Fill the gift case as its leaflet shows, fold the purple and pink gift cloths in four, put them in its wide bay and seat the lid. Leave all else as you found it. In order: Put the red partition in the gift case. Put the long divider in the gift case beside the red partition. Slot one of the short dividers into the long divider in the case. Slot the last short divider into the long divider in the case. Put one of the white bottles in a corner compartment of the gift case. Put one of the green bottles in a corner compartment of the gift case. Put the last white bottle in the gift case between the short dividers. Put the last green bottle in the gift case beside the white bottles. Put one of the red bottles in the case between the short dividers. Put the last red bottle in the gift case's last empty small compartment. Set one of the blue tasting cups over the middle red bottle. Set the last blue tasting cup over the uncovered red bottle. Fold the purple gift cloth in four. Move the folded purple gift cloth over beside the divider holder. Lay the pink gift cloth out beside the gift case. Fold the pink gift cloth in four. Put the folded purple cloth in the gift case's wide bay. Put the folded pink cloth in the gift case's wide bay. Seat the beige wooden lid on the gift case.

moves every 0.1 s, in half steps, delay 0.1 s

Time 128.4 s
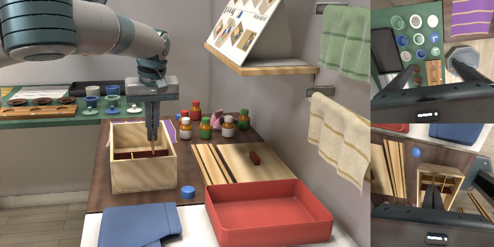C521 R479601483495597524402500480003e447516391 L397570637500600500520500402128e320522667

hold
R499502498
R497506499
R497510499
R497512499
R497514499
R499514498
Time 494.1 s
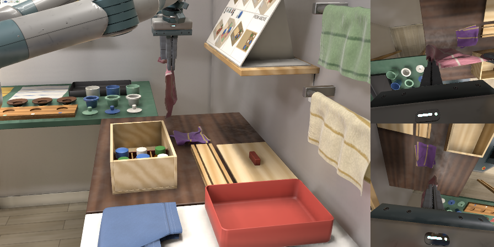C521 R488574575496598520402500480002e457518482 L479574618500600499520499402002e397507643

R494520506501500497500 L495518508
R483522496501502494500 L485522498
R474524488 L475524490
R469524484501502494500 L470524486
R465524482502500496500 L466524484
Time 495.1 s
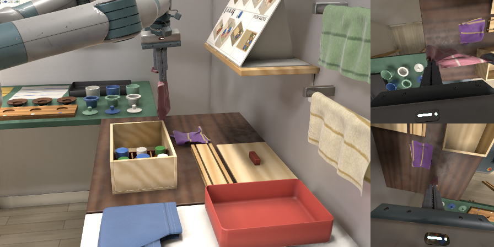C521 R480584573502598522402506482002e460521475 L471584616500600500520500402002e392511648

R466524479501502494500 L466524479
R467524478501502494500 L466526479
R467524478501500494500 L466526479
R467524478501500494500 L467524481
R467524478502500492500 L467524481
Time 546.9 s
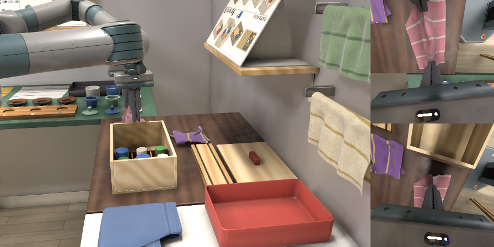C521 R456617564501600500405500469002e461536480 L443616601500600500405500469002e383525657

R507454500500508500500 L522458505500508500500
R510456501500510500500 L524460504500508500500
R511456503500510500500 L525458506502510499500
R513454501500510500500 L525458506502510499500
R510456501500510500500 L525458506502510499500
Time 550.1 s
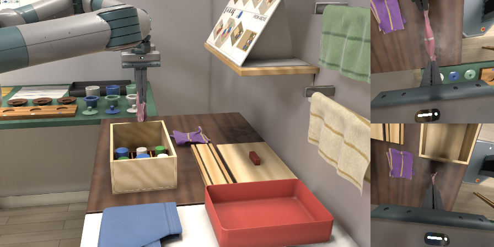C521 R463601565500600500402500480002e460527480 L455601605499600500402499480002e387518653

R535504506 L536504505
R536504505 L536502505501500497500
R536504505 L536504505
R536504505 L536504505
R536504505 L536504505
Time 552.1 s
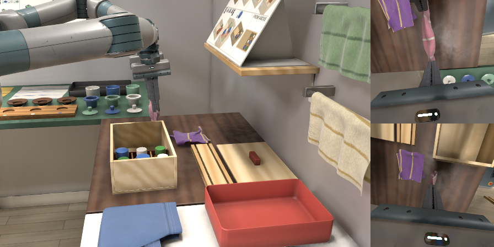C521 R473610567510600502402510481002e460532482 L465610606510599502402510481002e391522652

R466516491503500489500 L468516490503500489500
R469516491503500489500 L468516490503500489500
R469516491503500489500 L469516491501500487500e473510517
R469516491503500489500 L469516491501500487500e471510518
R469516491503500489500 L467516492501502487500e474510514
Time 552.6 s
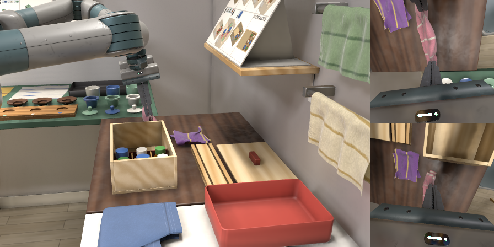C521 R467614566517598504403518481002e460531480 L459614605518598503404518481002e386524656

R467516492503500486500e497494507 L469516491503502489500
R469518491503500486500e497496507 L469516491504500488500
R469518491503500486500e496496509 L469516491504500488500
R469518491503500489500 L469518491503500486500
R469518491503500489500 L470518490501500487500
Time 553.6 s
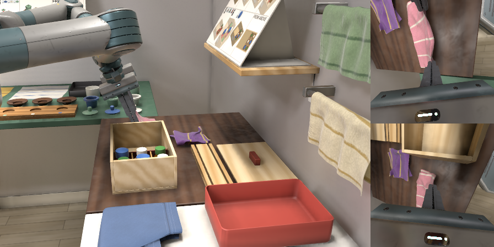C521 R455622564534594507408535482002e459530483 L448622603535594506408535482002e375530662

R471520492503500489500 L471520492503500489500
R471522492503500489500 L471522492503500489500
R471522492501500487500 L474522493501500487500
R472522494503500486500 L473522491501500487500
R472522494501500487500 L471522492501500487500
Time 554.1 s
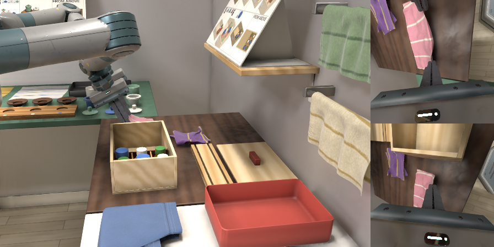C521 R450626563542590508411543482002e458532487 L442626602542590508411543483002e372536664

R474522493503500489500 L471522492503500489500
R473522491503500489500 L471520492503500489500
R471520492 L473518491502500492500
R471518492501500494500 L473516491
R477512493 L477512493
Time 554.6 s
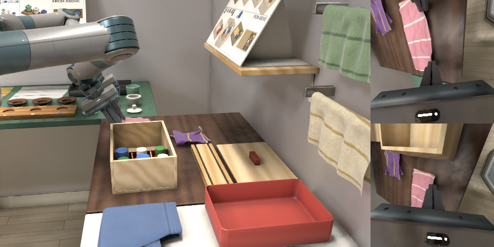C521 R445631562548587510415549483002e456535492 L437631601548587509415549483002e369542665

R482510495 L482508495
L489504497502500499500
hold
hold
R498498497
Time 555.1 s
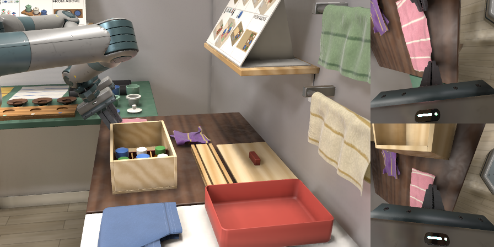C521 R442633561549587510415550483002e455537494 L434632600549587510415550483002e368544665

hold
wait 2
R502496499500500500510 L503496498500500500510
R506494501500500500519 L506494498500500500518
R510492501 L512492500
R513490501502500499511 L513490501500500500512
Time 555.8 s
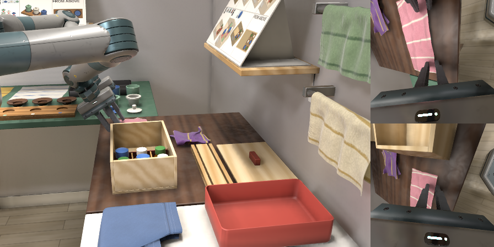C521 R443632561549587510415550483021e455537494 L435632600549587510415550483020e368544665

R514490500 L513490501e504486500
R512490500500500500504 L512490500500500500504
R504488500499500503500 L503488498499500503500
R496488498498500508500 L495486496500500507500
R482486495499500513500e502486492 L483486496499500513500
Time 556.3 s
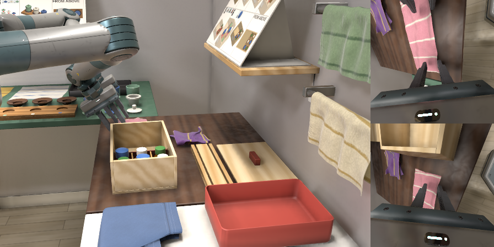C521 R445631562548587510415549483036e456535492 L437631601548587509415549483036e369541665

R477486493496500517500e504486488 L475486494496500517500
R471486492497500518500e504490488 L470486493496500519500
R469486491496500519500e506498487 L469486491496500519500
R469486491496500519500 L471486492497500518500
R472488494496500517500 L473488491496500517500
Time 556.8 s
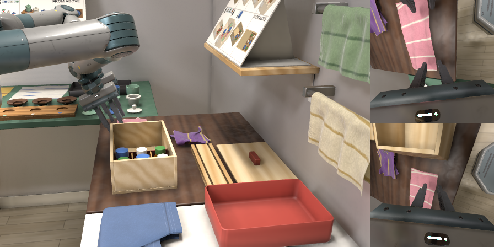C521 R440628561538592508410539482036e457533490 L433628600538592507410539482036e368538665

R481490496499500513500 L481490493
hold
hold
R498498497 L497498499501500502500
hold
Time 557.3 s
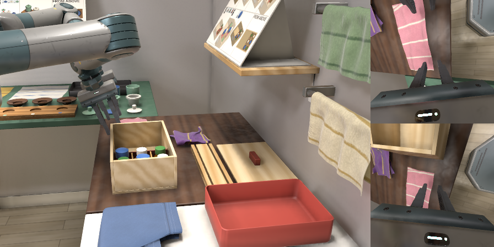C521 R438627560532595507407532481036e458533488 L430627599533594506407533482036e368536665

L499498498
hold
R498496497
R500492496 L499496498500498500500
R502480492498498501500 L501494497499496503500
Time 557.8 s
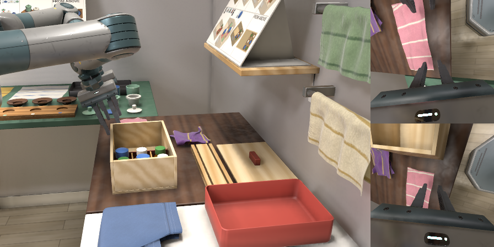C521 R438627560532595507407532481036e458533488 L430627599532595506407533482036e369535665

R505468490499496503500 L503490498499492503500
R508452486499492506503 L505488497498488504500
R512438481498490508500 L507486496499482506500
R515422474496488509500 L508482495497478507503
R515414472497488511500 L508480495496474509500
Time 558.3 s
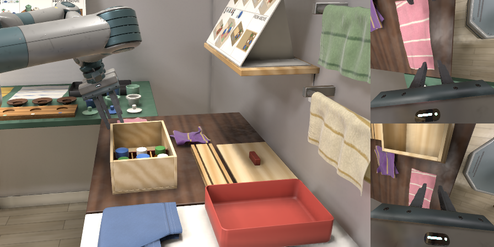C521 R439619558529596507407529477039e459529484 L431625599529595507408530475036e371534664

R519410462495484510500 L510478494496470509500
R521414454495482510500 L512480493495468510500e538476481
R526422441491478508505 L511482491495468510500
R531434429490476506500 L514486491496468509500
R536444418489472505504 L512488490495466508500
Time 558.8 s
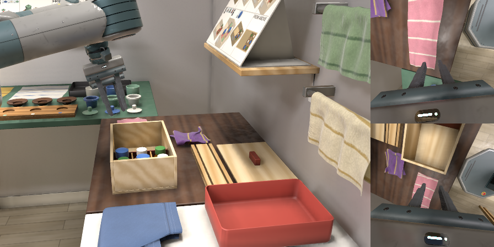C521 R443603550521597506409522465044e461519470 L433622598521597509414523455039e377530661

R538454407486468504500 L513492487494466506500
R541460396485466502503e505476400 L514496484493466504500
R544466390484464501500e502478397 L514500484495466503500
R545468387484464501504e499482394 L514502484495464503500
R546470386484464501500e496488396 L515500486495464503500
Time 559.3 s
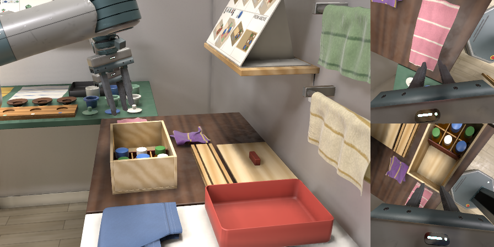C521 R452594531518598502419516444055e462513451 L436621596515598510426518436039e383529658

R546470386484464501504e493492396 L516500485495464503500
R545474387486464500500e489494396 L515502483494466502500
R547478387486464497504 L514502484494466502500
R549482386487466494500 L514502484494466502500
R549486386487466491503 L514502484495466503500
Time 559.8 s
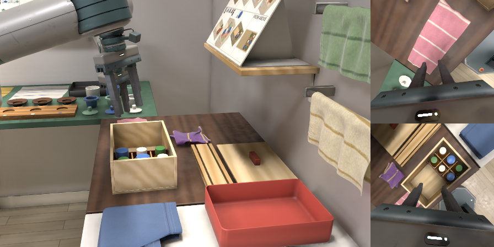C521 R461589509519598497436510424063e461511430 L439622593511599509443513419039e388529655

R551492385488466489500 L515502483495464503500
R551498385490466488504e469512394 L515502483495464503500
R552500387490468488500e464512390 L515502483494464502500
R552502387491468486504 L514502484494466502500
R552502387491468486500 L514502484494466502500
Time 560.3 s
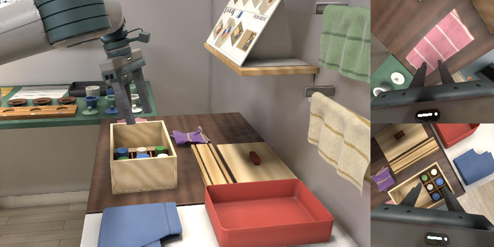C521 R471588487527596496456508411074e455513407 L443623590506600507464509407039e393530653

R552502387492468484503 L514502484495466503500
R553502389492468484500 L515502483495464503500
R553502389492468484504 L516502485495464503500e520498487
R553502389491468486500 L516502485494464502500
R551502390491468486504e426534398 L515502486496466500500
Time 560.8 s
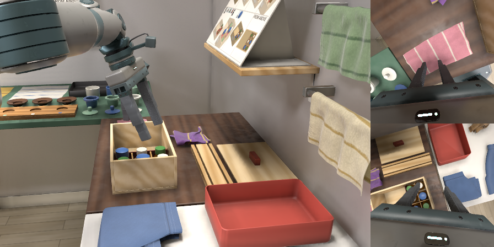C521 R482589464537593498478507403081e444519384 L446624587503600504488505401039e396531651

R551502390490468485500e422534403 L514502484496466500500
R550500393492468484500e420534411 L514502484496468500500
R546502397493470485500 L513500487494472502500
R541500411494472487504 L510500489495476503500
R533502425494478490500 L507500493497480502500
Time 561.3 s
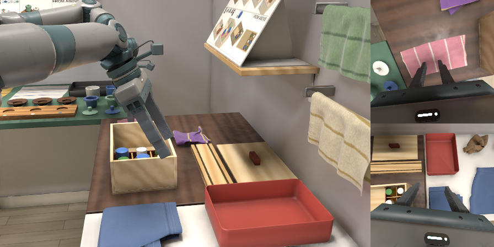C521 R492590443546589503500503400089e428526365 L449624584501600502510501400039e399531648

R528500442495482492500 L506500494498484501500
R518498461496488493500 L504500495
R510498475 L503500498497494499500
hold
L498498501500498500500
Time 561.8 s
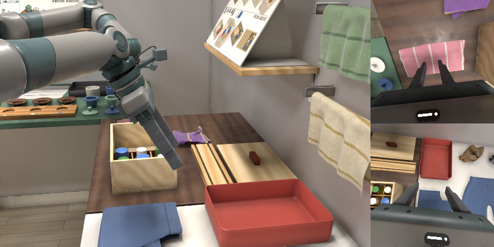C521 R497590433549587505511500401089e419531357 L450624583500600500518500402039e401532648

hold
hold
hold
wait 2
R498496504
L498498504
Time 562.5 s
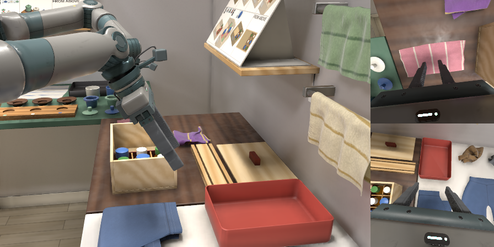C521 R497590433550587505511500401089e419531357 L450624583500600501519501402039e401532647

hold
hold
hold
hold
L497502499
L497506499
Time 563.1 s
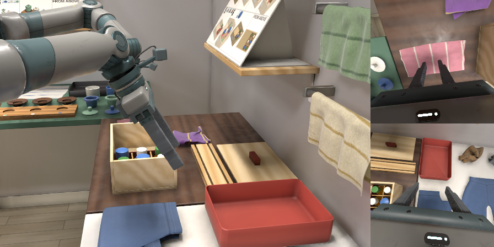C521 R497590433550587505511500401089e419531357 L450624584500600500519500402039e400532648

L494512499
L492518498
L489524497
L488528496497498499500
L488528496
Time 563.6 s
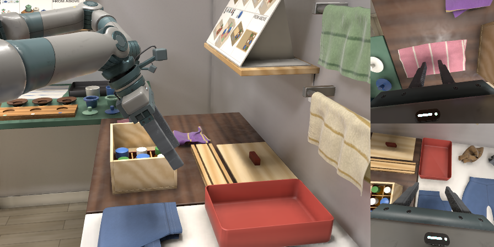C521 R497590433550587505511500401089e419531357 L449627583500600501519501402039e401533648

L490526495
L491520496
L493514497
hold
hold
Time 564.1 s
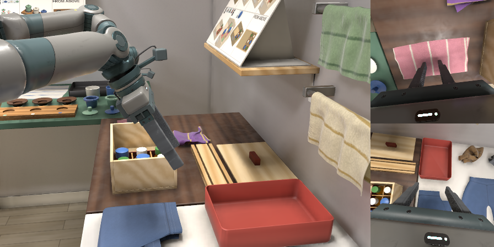C521 R497590433550587505511500401089e419531357 L448632582500600499520499402039e401537648

hold
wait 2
L498502501
L498508501
L498514501
L497518499
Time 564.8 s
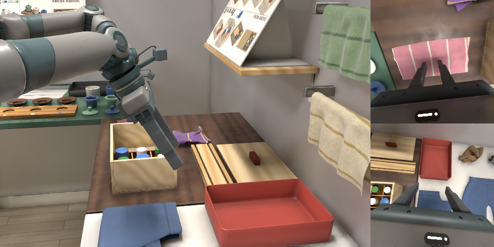C521 R497590433550587505511500401089e419531357 L448633582500600499520499402039e401537648

L497518499
L497514499
L496512500
hold
L496508500
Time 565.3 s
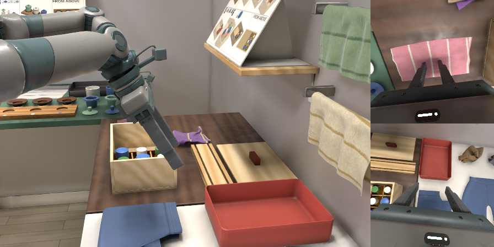C521 R497590433550587505511500401089e419531357 L448635582500600500520500402039e401538648

L496506500
hold
hold
L497504499
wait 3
L496504500500500500500
hold
hold
L497506499
L497506499501500502500
L497504499
hold
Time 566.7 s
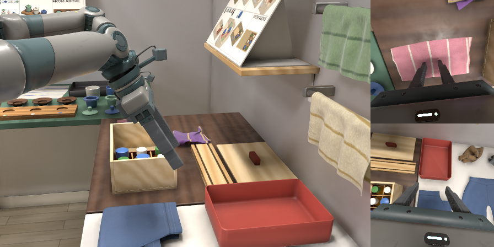C521 R497590433550587505511500401089e419531357 L448635582500600500520500402039e401538648

L497504502500500500500
hold
hold
hold
L497504502500500500497
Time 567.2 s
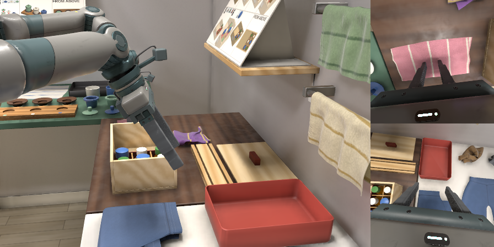C521 R497590433550587505511500401089e419531357 L448635582500600500520500402039e401538648

hold
hold
hold
L497506502500500500496
hold
L496504500
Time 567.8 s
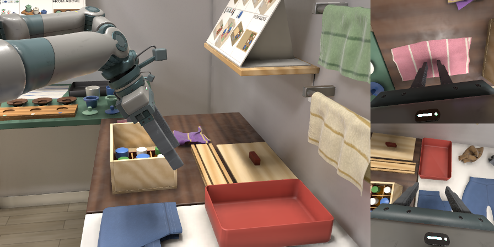C521 R497590433550587505511500401089e419531357 L448635582500600500520500402032e401539648

hold
L497504502501500502496
hold
hold
hold
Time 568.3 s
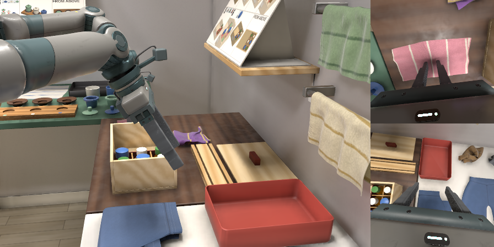C521 R497590433550587505511500401089e419531357 L448635582500600500520500402029e401539647

L497506502500500500496
hold
L497504502
hold
hold
L497506502
hold
L497504502
hold
hold
L497506502
hold
L497504502
hold
hold
L497506502
hold
L497504502
hold
hold
hold
L497506502
hold
L497504502
hold
hold
L497506502
hold
L497504502
hold
hold
hold
L497506502
hold
L497504502
hold
hold
hold
L497506502
hold
L497504502
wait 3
L497506502
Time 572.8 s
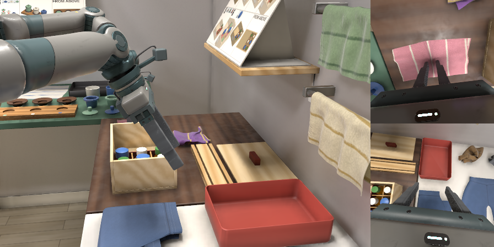C521 R497590433550587505511500401089e419531357 L448635582500600500520500402025e401539648

hold
L497504502
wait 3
L497506502500500500495
hold
L497504502
hold
L497504502500500500496
hold
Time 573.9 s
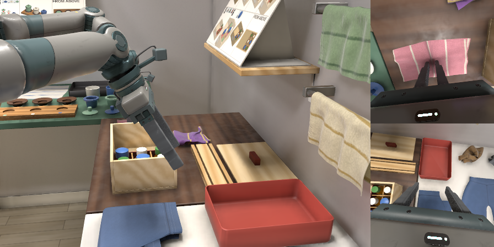C521 R497590433550587505511500401089e419531357 L448635582500600500520500402016e401539648

L497506502
hold
L497504502501500502496
hold
hold
hold
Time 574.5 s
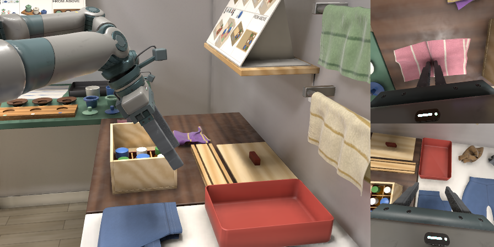C521 R497590433550587505511500401089e419531357 L448635582500600500520500402013e401539647

L497506502500500500497
L497506502500500500497
L497504502500500500497
hold
L497504502500500500504
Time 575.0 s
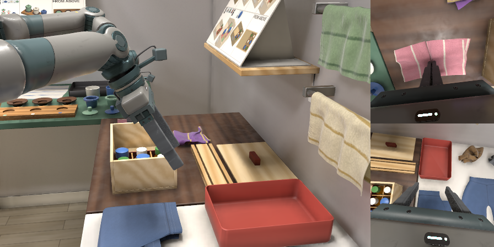C521 R497590433550587505511500401089e419531357 L448635582500600500519500402003e402539647

L497506502
L497506502500500500495
L497504502
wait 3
L497506502
hold
hold
L497504502
hold
hold
L497498502
L497494502
L497486502
L497474502
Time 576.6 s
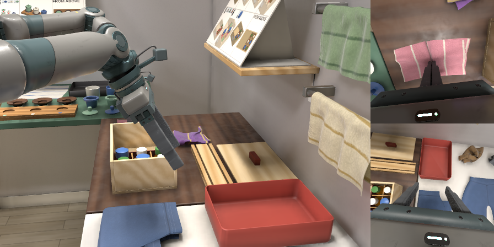C521 R497590433550587505511500401089e419531357 L448634582500600500519500402002e401539648

L497462502
L497454502
L498452501
L498450501
L498450501
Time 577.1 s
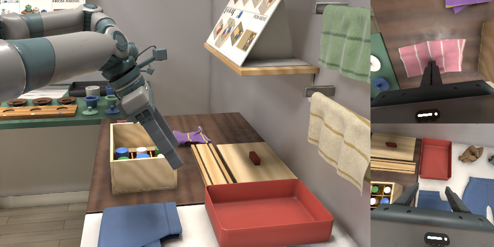C521 R497590433550587505511500401089e419531357 L448627582500600500519500402002e400536648

L498448501
L497450502
L495452503e494470499
L495452508
L494452513
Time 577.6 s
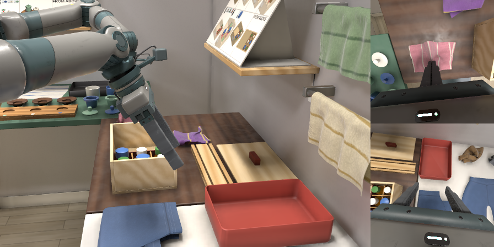C521 R497590433550587505511500401089e419531357 L447617583500600500519500402002e398531649

L494456520
L492458529
L491460534
L491460539
L490462540
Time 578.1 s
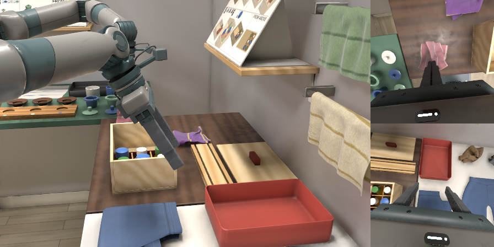C521 R497590433550587505511500401089e419531357 L446609587500600500519500402002e394526651

L490462540
L490466537501498502500
L490470532
L493476526
L495482518
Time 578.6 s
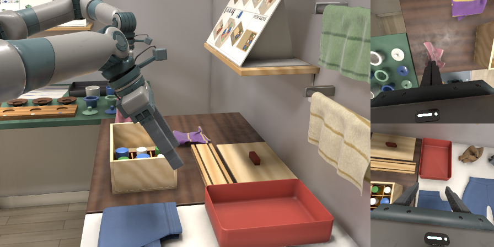C521 R497590433550587505511500401089e419531357 L445602595499600500520500402002e387524655

hold
L498494504
hold
hold
hold
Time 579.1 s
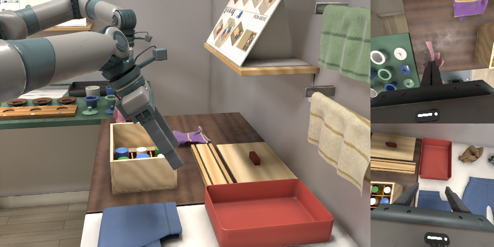C521 R497590433550587505511500401089e419531357 L445601596499600500520501402002e385524656

hold
hold
hold
hold
hold
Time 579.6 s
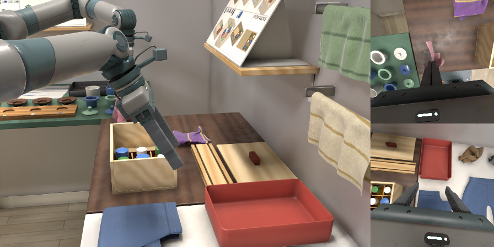C521 R497590433550587505511500401089e419531357 L445601596499600500520501402002e385524656

hold
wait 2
L497492499
L497484495
L496472490
L496462486
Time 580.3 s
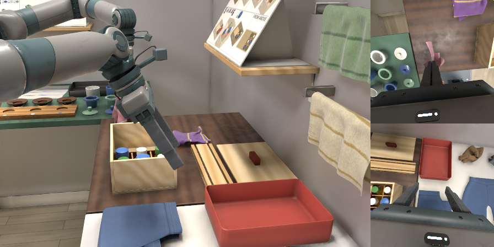C521 R497590433550587505511500401089e419531357 L445600596499600500520501402002e385523656

L497454483e506472491
L497452481499502498500
L496452479
L494452480
L495452482
